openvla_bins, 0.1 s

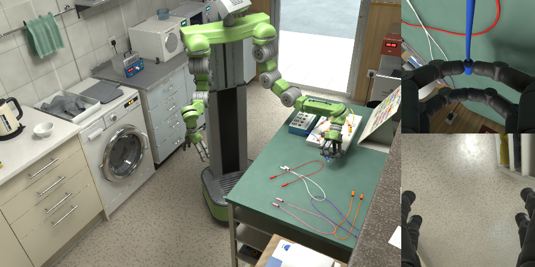R -25 103 1945, 12 80 60, 70 36 -61, 126, tips 18 -74 147, 18 74 147, -18 74 147, -18 -74 147. L 667 131 1871, -25 97 -5, 87 25 42, 6, tips 18 11 131, 18 -11 131, -18 -5 129, -18 5 129. Base. Camera 2111, -9 -81 -57

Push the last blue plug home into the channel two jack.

128 128 128 128 128 128 255 128 128 128 128 128 128 128 128 128 128 128 128 128 128 129 130 122 129 0 128 130 130 128 125 130 128 125 130 128 131 130 128 128 128
